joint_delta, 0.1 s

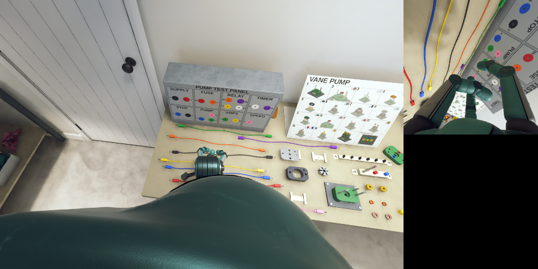R joints -18 -15 129 -2 -105 11, 399 79 978, 76 9 -65, 64 7 76, 35, tips 0 30 106, 20 12 153, -20 12 153. Torso joints 811. Base. Head 18 61. Camera 93 21 1688, 47 15 -87, 32 -95 0

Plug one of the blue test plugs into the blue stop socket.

R500495499504506476499t500500500i500500500m500500500 B500500500 E499500
